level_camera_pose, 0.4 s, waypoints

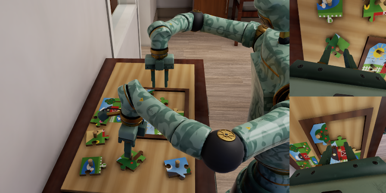R 32 646 1019, -1 99 -13, 100 0 -5, 38. L -78 667 678, -12 99 4, 22 -1 97, 37. Base. Camera 1655, -3 57 82, 100 5 0
R508661505499599487600500495038 L480667420488599504522499597037 B500500500

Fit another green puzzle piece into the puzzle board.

R525659539501600496600499507038
